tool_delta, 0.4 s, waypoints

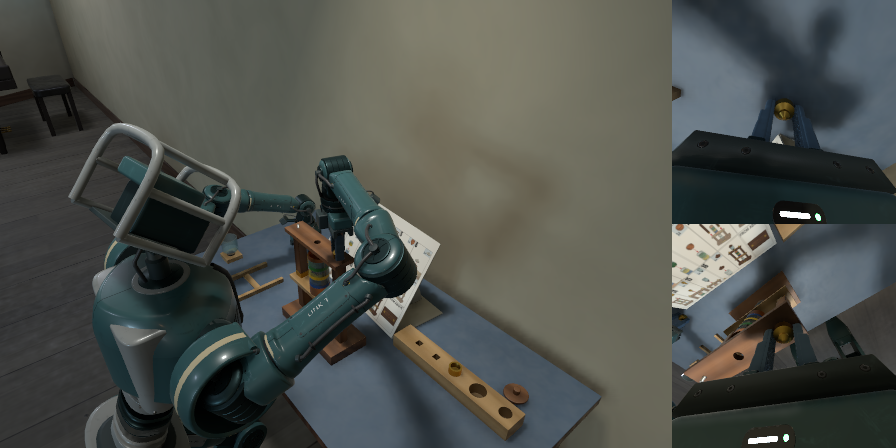R -12 602 877, 0 100 0, 26 0 -96, 26. L -125 908 1290, -1 100 0, 62 1 78, 26. Base. Camera 924, -1 51 86, 100 3 0

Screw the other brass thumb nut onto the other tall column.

R500500503500500500474 L490488407499500452474 B500500500
